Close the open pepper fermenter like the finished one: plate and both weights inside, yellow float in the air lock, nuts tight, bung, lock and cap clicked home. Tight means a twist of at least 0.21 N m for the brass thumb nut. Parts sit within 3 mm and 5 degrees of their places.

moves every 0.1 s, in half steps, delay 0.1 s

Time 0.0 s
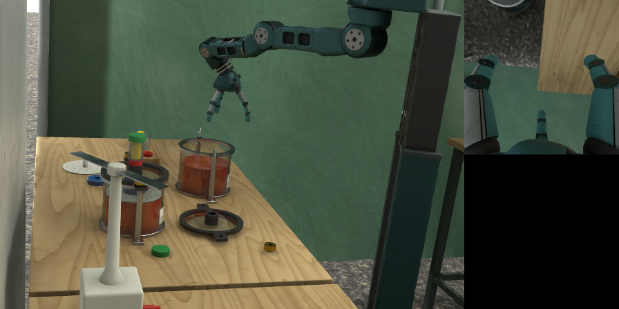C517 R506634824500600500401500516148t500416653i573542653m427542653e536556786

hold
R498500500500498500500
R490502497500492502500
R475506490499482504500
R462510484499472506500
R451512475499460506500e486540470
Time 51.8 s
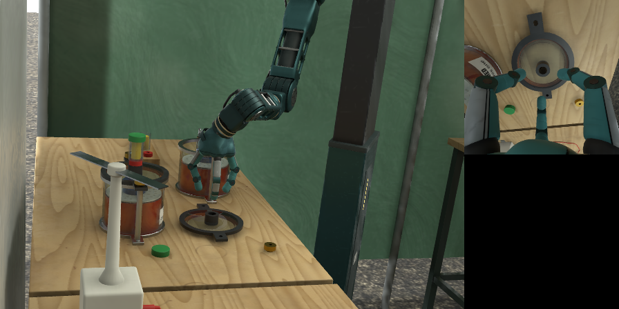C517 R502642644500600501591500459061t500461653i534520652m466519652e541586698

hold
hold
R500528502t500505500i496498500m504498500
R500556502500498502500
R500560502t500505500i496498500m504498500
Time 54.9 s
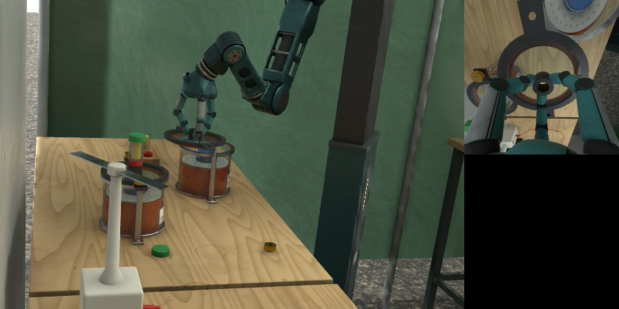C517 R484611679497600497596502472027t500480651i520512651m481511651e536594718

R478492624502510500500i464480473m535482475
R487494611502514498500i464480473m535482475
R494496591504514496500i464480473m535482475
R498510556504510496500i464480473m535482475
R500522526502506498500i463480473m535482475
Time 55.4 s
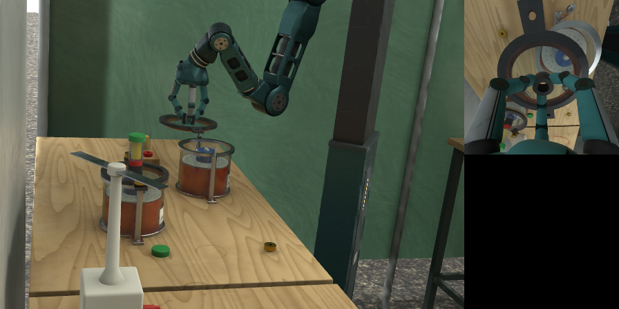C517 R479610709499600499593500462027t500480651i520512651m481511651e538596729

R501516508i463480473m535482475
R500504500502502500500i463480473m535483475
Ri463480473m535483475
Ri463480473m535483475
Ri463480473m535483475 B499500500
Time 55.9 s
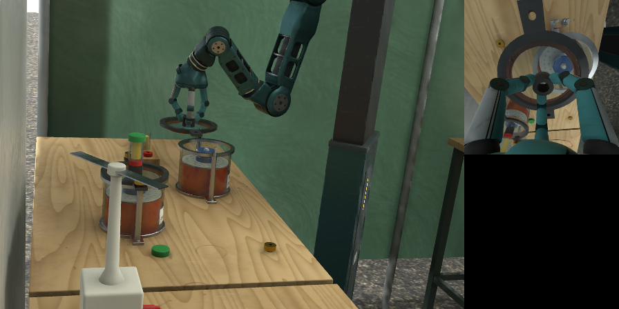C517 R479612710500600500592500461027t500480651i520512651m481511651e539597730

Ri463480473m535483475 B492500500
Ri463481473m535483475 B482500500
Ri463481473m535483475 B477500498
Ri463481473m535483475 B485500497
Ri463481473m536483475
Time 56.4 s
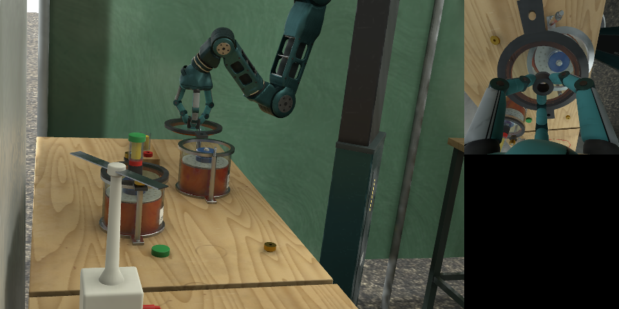C517 R487612707499600500592501461027t500480651i520512651m481511651e546597727

Ri463481473m536484475
Ri463481473m536484475
Ri463481473m536484475
Ri463481473m536484475
Ri463481473m536484475
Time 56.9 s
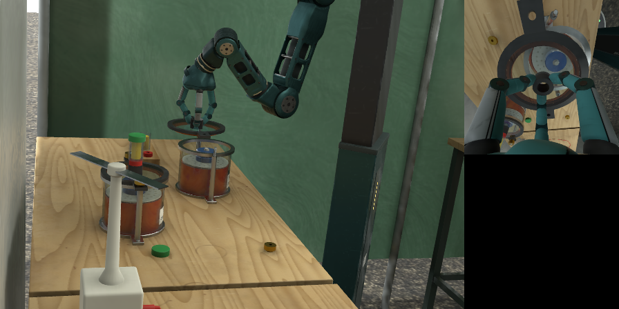C517 R485613708500600500592500461027t500480651i520512651m481511651e546597728

Ri463481473m536484475
Ri463481473m536484475
Ri463481472m536484475
Ri463481472m536484475
R508504505i463481472m536484475
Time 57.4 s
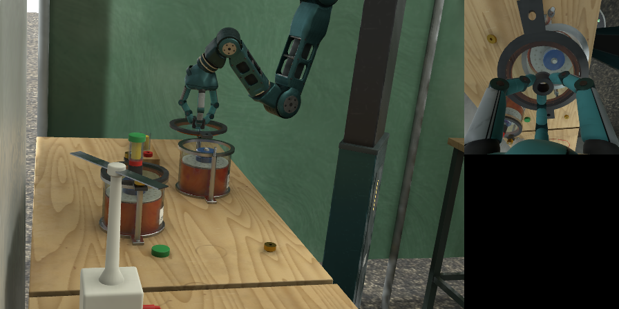C517 R486612708500600500592500461027t500480651i520512651m481511651e546597727

R525510512i463481472m536484475
R529514516502500500500t500527484i462481472m536484475
R523514515i462481472m536485475
R515516513i462481472m536485475
R509516509i462481472m536485475
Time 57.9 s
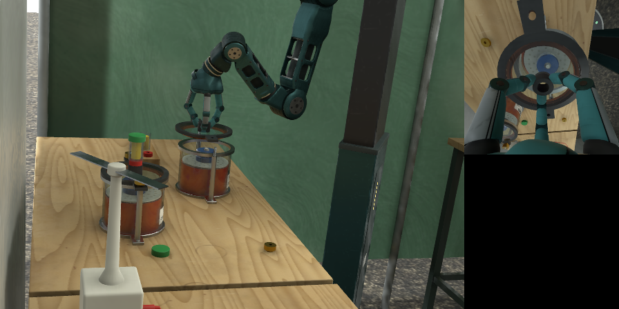C517 R492616711500600501592501461027t500480651i520512651m481511651e553598732

R506514506i462481472m536485475
R506510502i462481471m536485475
R504516502i462481471m536485475
R502524500i462481471m536485475
R500526500i462481471m536485475
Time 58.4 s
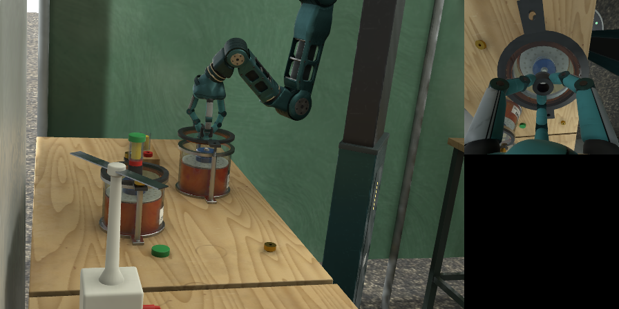C517 R493620712499600501592501461026t500480651i520512651m481511651e556599734

R500536500t500528483i465480475
R500542500
R500548500
R500550500
R492502497500500498500i466481479
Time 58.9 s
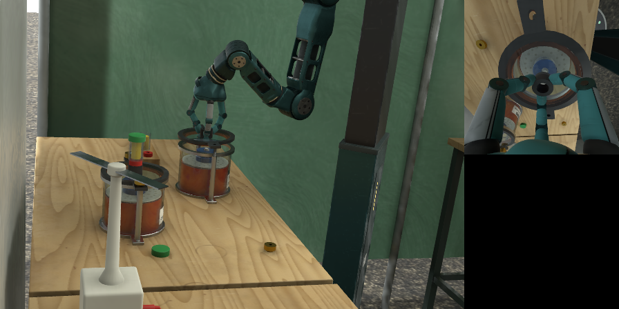C517 R493621712498600500592502461026t500480651i520511648m481511649e556599734

R492502497
R492506499500500502500i465480477
hold
hold
hold
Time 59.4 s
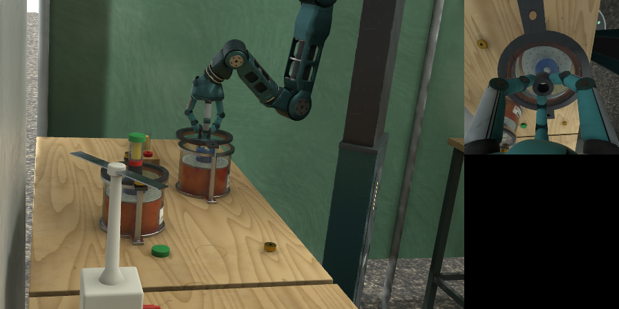C517 R492620711498600500592502461027t500480651i520512650m481511650e555599733

R498504500
R498502500
R500500500
R500498500
R500496500
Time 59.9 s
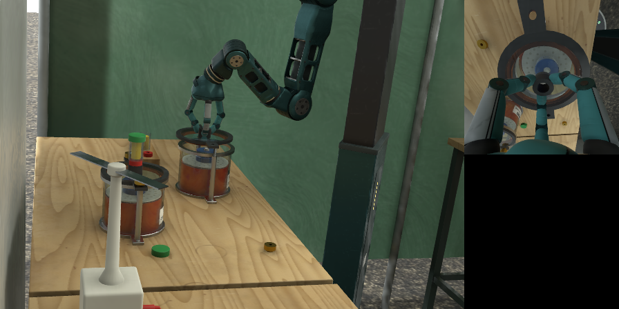C517 R492620711499600500592502461027t500480651i520512650m481511650e555599733

R500490500
R502486500
R508488499i465480475
R510494501500500502500
R510498501
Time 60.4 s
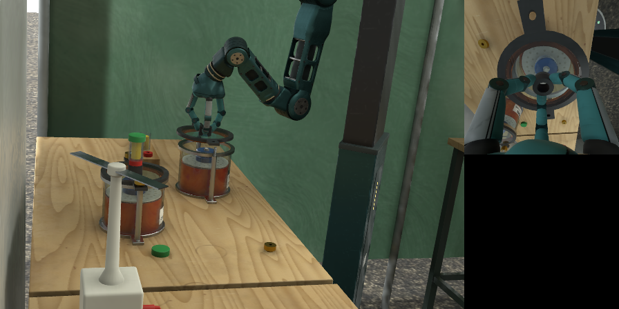C517 R493618712498600500592502461027t500480651i520512651m481511650e556599733

R506502502
R502506500498498500500
R500506500
R500502500500500500500
hold
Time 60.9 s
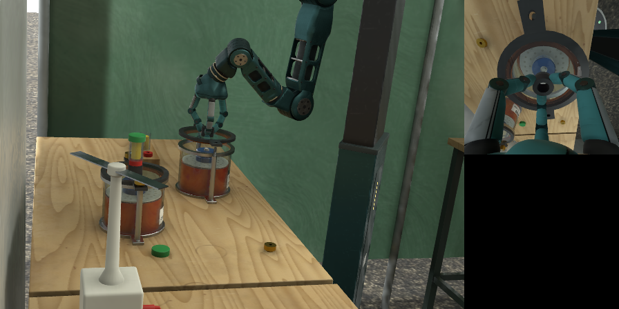C517 R493619712498600500592502461027t500480651i520512651m481511650e557599734

hold
R500500500502500498500
R500502500504500496500i465479474
R500506500
R500508500
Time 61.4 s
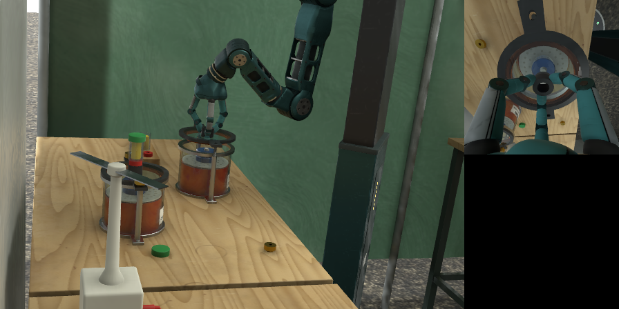C517 R493620712499600501592501461027t500480651i520512651m481511650e556599734

R502512500502500500500
R502512500
hold
R500500500
hold
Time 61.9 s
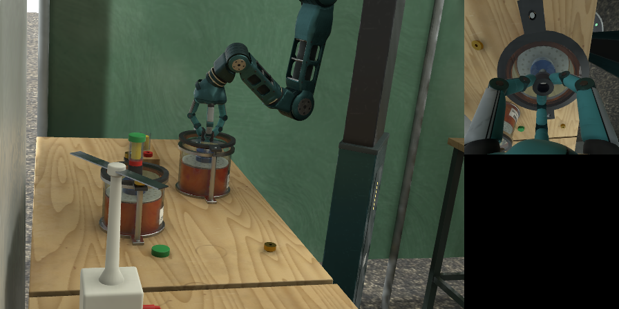C517 R494622712500600502592501461027t500480651i520512651m481511650e557599734

hold
R500508500
R500518500
R500518500
R502514502
R500508502
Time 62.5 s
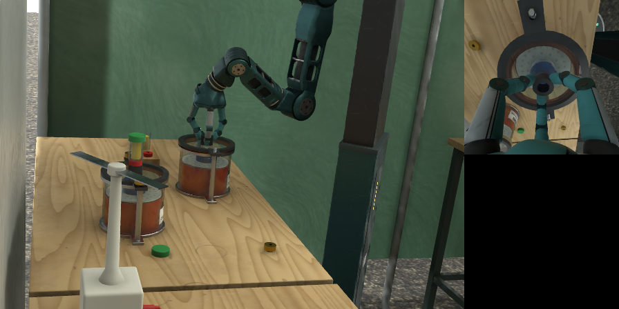C517 R494626712500600502592501461027t500480651i520512651m481511650e559599735

R500504500
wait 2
R500502500t500522489i472483482m526485484
Rt500508497i489494496m510494496
R500500500t500499500i500500501m500500501
Rt500499500i501500500m499500500
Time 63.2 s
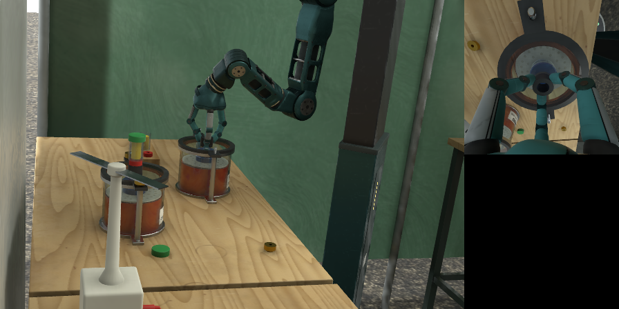C517 R493626712499600502592501461030t500478652i522513652m480512651e559599735

Rt500499499i501501499m499501499
Rt500499499i501501499m498501499
Rt500493500i505503500m495503500
Rt500487501i510506501m489506501
Ri512507501m487508502
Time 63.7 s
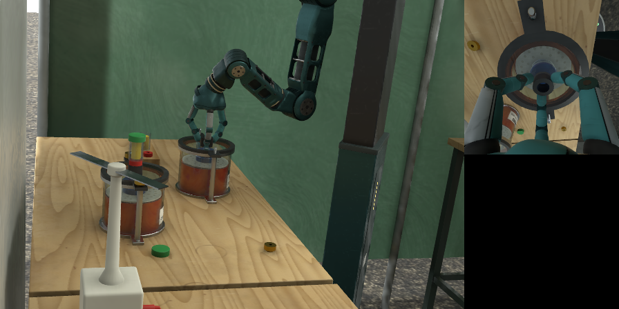C517 R493626712499600502592501461042t500471651i526515651m475514650e559599735

Rt500493501i511506501m487507502
Ri508505501m489506502
hold
Rm493504502
Ri500500501
R502500500m495503502
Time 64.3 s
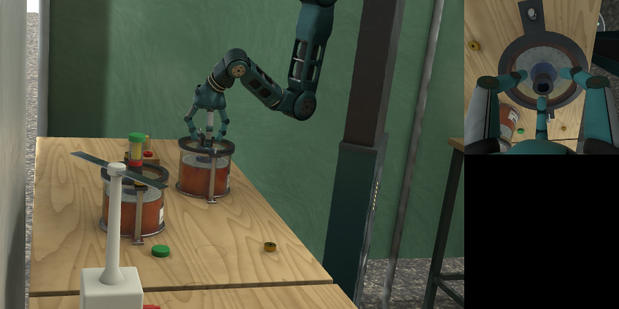C517 R493626712499600502592501461062t500464652i538522652m466520652e559599735

R502482500i498499500
R496464498i496498500m497501502
R476454500500502500500i495497500m504497500
R450458505m507496499
R414480509500504498500
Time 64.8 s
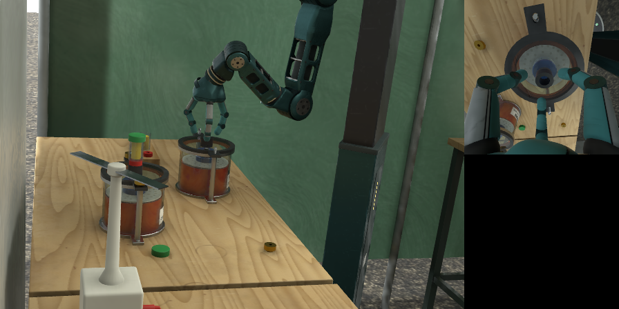C517 R488617712499600502592501460059t500464652i533519653m465520653e551598731

R384506511500506498500
R374530512500506500500
R376550512500506502500
R384568511500508502500
R396582509498506502500
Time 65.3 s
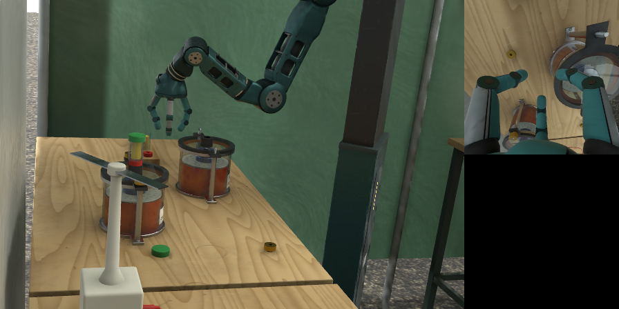C517 R459625715501600502590500456057t500464652i532518653m468519653e530592727

R410590506498506504500
R424592505498506504500
R452578503
R480558501498500504500
R496532500498500504500
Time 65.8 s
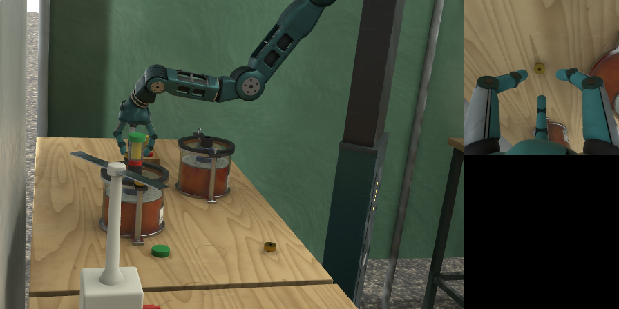C517 R440647717501600501588499452056t500464652i532518653m468518653e518585726

hold
hold
hold
R500526498t500503500i497498500m503498500
R502548498t500505500i495497500m505497500
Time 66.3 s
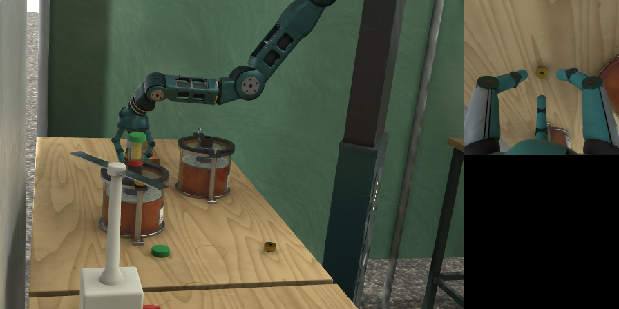C517 R440650717499600500588501452056t500464652i532518653m468518653e518585726

R502550498t500505500i495497500
R500540498t500505500i495497500m505497500
R500530500t500505500i495497500m505497500
R502520500t500505500i495497500m505497500
R500510502t500505500i495497500m505497500
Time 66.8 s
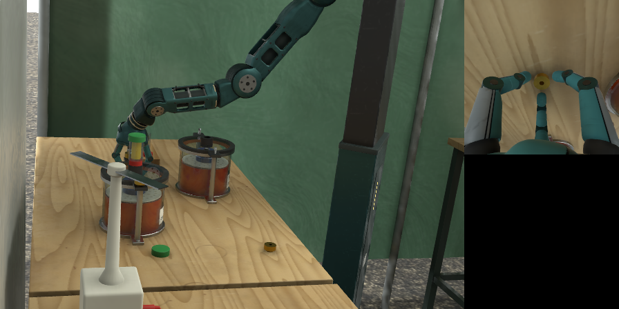C517 R440661717500600500588500452039t500472652i524514653m475514653e516584725

R500504500t500505500i495497500m505497500
R500502500t500505500i495497500m505497500
Rt500505500i495497500m505497500
Rt500505500i495497500m505497500
Rt500501500i497499499m502499499
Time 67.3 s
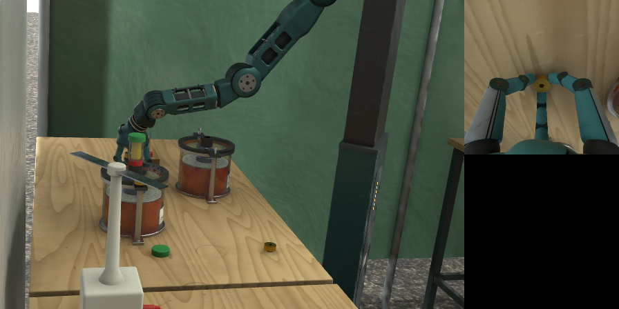C517 R440662717500600500588500452026t500479653i519511653m482511653e516584725

Rt500508496i488493494m512493494
Rt500516492i478487487m521488487
Rt500522488i473484482m527484482
R500498500t500520489m526485483
R500484500
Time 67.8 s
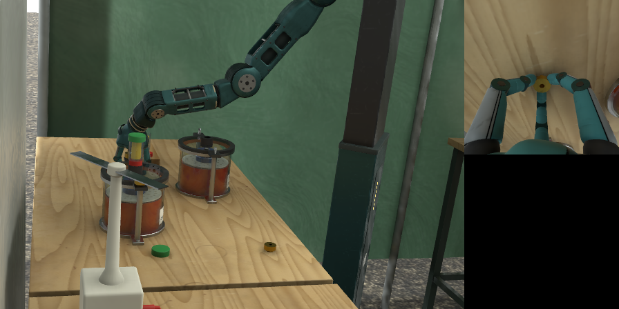C517 R440662717500600500588500452022t500481652i517510652m484509652e516584725

R500464496
R509436485500498500500
R520410475500494498500
R530398462500490498500
R537396452500488500500
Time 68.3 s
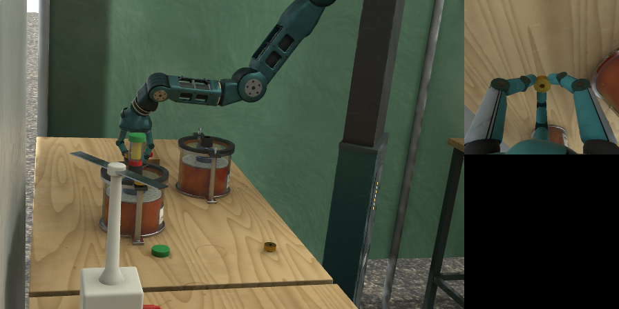C517 R444643711500600500589500455022t500481651i517510652m484509652e522587724

R545398447500486500500
R547402445500486498500
R549408443500486498500
R549414443500486498500
R543434451500488498500
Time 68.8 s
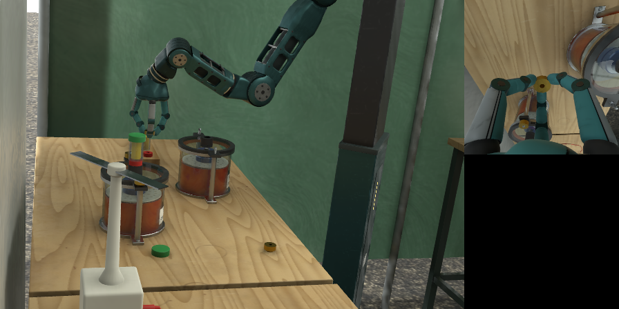C517 R457615695499600500595501468022t500481651i517510652m484509652e526588718

R534456462500490498500
R521488477500492498500
R507512490
R502514498
R500504500
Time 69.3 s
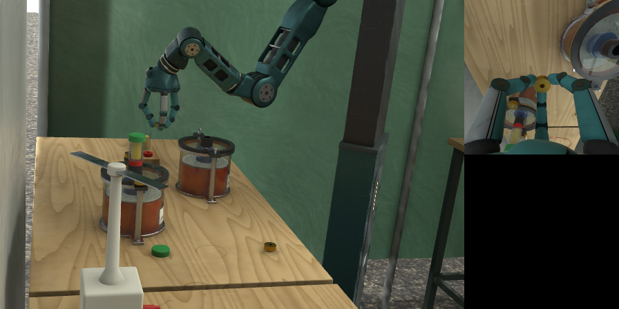C517 R461614691500600500596500473022t500481651i517510652m484509652e527588716

hold
hold
B497500499
Ri473484482m525487484 B486500494
B472500488
B459501482
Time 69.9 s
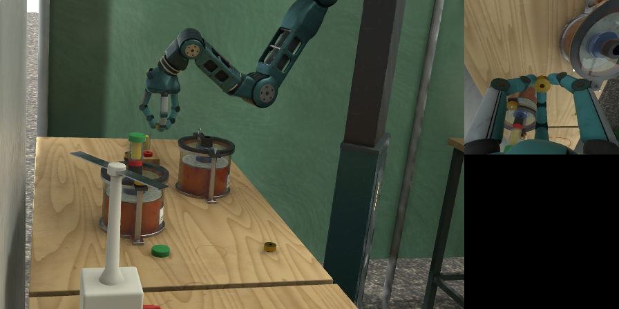C517 R463614691501600500596499471022t500481651i517510652m484510652e532588715

Rm525487484 B449501478
Rm525487484 B443501476
Rt500519490m525487484 B441501476
Rm525487484 B444501476
R494502503m525487484 B451501479
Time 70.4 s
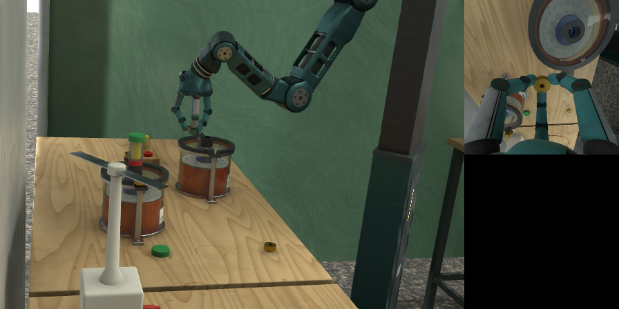C517 R489613689500600500593500463022t500481651i517510652m484510652e559588707

R494502503m525487484 B461501483
R496502501i473484481m526487484 B474501489
Rm526487484 B488500496
Rm526487484
Ri473484482m526487484
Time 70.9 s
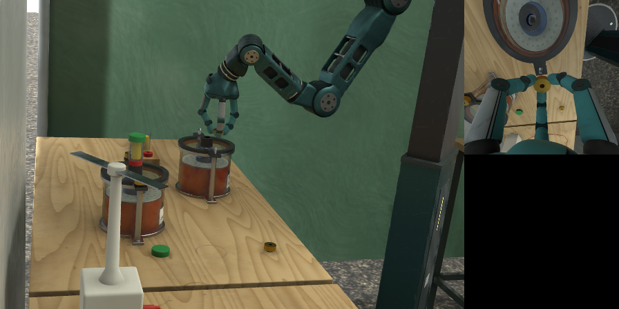C517 R502613687500600500591500459022t500481651i517510652m484510652e570588704

Rm526487484
Rm526487484
Rm526487484
Rm526487484
Rm526488484
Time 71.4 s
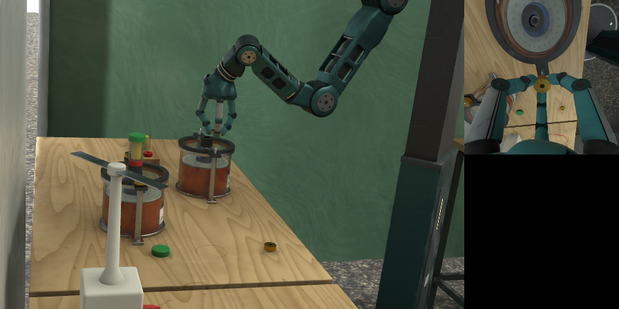C517 R501614687500600500591500459022t500481651i517510652m484510652e569588704

Rm526488484
Rm526488484
Rm526488484
R502506500m526488484
R502514498502500500500m526488484
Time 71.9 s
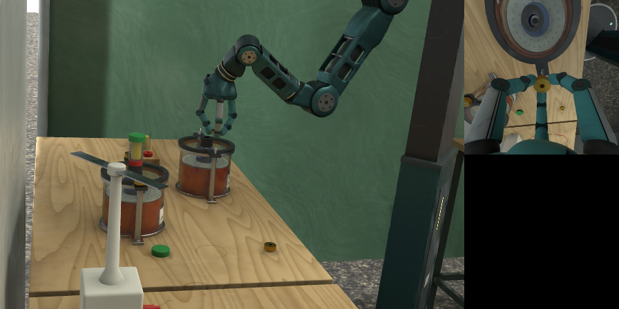C517 R500614688500600500591500459022t500481651i517510652m484510652e570588704

R500518498m526488484
R498518500502500500500m526488484
R498518500m526488484
R500516500m526488484
R500514500m526488484
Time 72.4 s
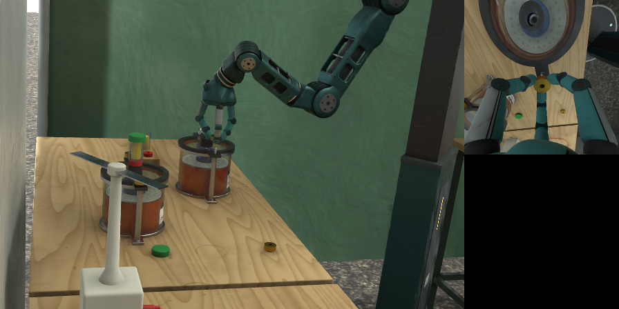C517 R500619687501600501591500459022t500481651i517510652m484510652e571589704

R500512500m526488484
R500516500m526488484
R500520500m526488484
R500520500m526488484
R500522500502502498500m526488485
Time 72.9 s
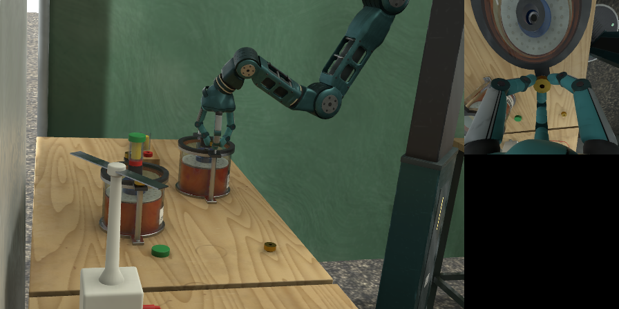C517 R500622687500600501591500459022t500481651i517510652m484509651e572589704

R500524500502518498500m525489485
R500524500500536498500i474485484m525486484
R502522500499548496500
R502522500501550496500
R502510502502534500500i477487486
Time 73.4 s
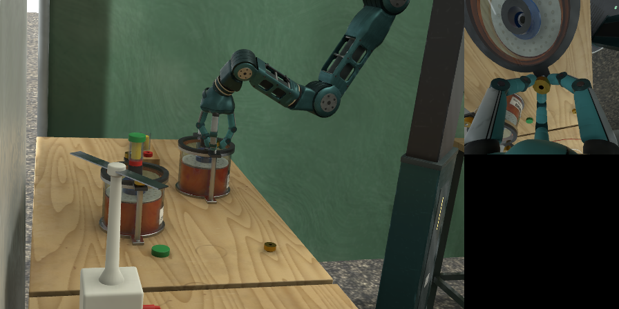C517 R500625687502600501577499436018t500482651i515509651m485509650e569587702

R503502504500514502500
Ri476486485m522487486
R502502502
Rt500516492i479488487m519488488
R502502502502504498500t500507497i491495496m508495496
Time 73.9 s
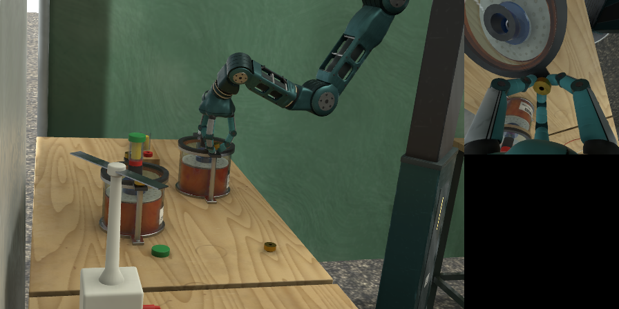C517 R500625687501600501569500428018t500482651i516509652m486508650e568587701

R502502502500506498500t500499500i500500501m500500501
R502502502500506498500t500499500i501500500m499500500
Rt500499500i501501500m499501500
Rt500498500i502501499m499501499
R502498500t500496500i504503500m496502500
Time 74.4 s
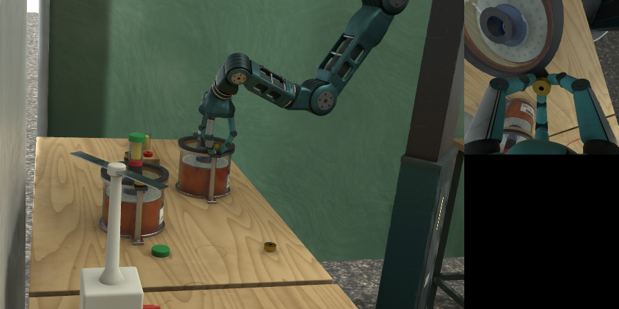C517 R500626687502600501567499426023t500480651i517510652m484509651e568586701

R507496496498490502500t500488501i510506500m490506501
R515496493499476504500t500486501i512507501m487508502
R518496490498470502500i510506500m489506501
R520494490498472500500
R525496501500480500500t500498500m497502500
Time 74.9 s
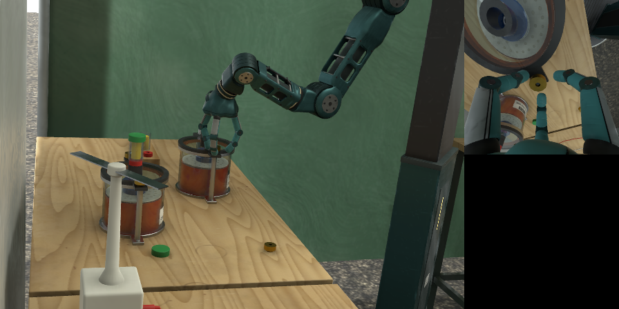C517 R503625686500600500578500438052t500465652i530517652m471517652e573589703

R531500512500492500500
R540502504
R545502489t500504499
R532500469t500506499
R512500450t500507499
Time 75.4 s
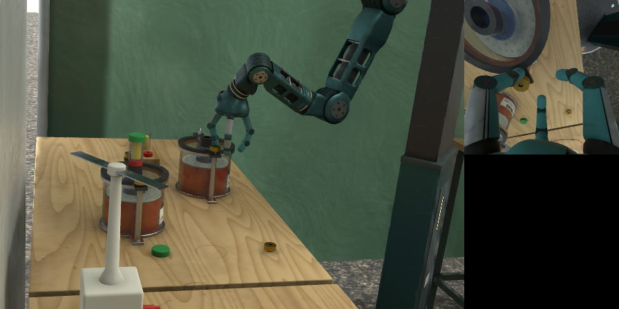C517 R512624686500600500582500443059t500459653i532518652m469518652e580593704

R481500449t500506499
R455500460t500502500
R449502490t500498500
R455502520t500496501
R477500539t500495501
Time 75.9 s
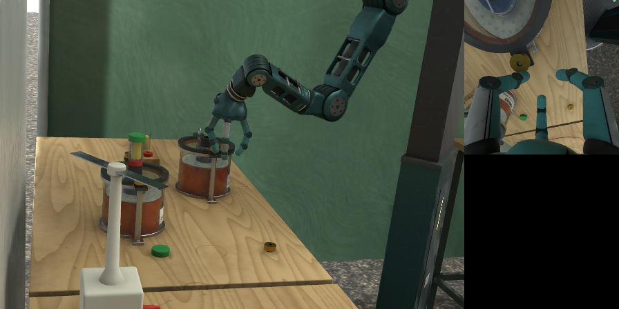C517 R504625678500600500582500443052t500469651i532518652m469518652e573589700

R499498545
R521500541t500497501
R535500530
R542502508
R542502487t500503499
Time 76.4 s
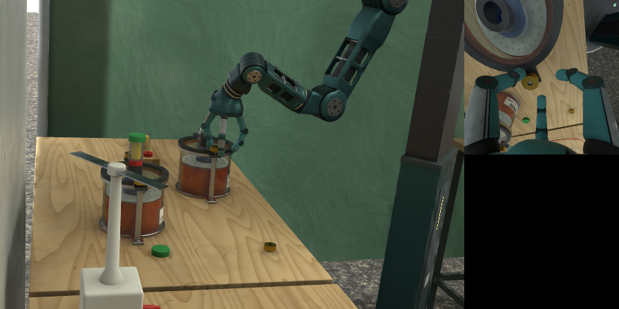C517 R509625687500600500582500443059t500459653i532518652m469518652e578592705

R528500468t500504499
R510500451t500507499
R481500449
R454498454t500504499
R448502484t500498500
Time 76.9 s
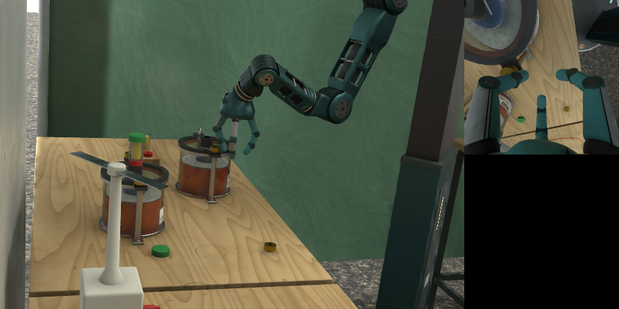C517 R511624679500600500581500442052t500469651i532518652m469518652e576590700

R453504518t500496501
R476500540t500496501
R501496547t500496501
R521498541
R534500526
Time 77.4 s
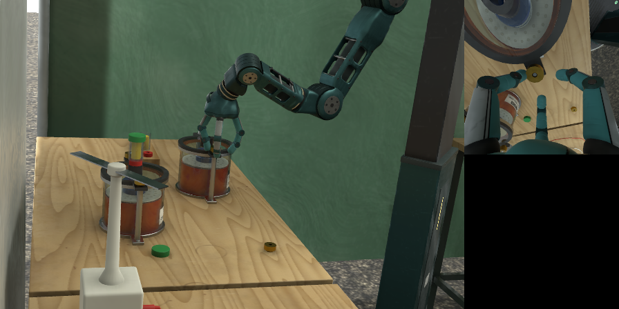C517 R504625685500600500582500443057t500462653i532518652m469518652e574590703

R540500504
R542502485
R528502466t500503499
R510500451t500505499
R481498449t500505499
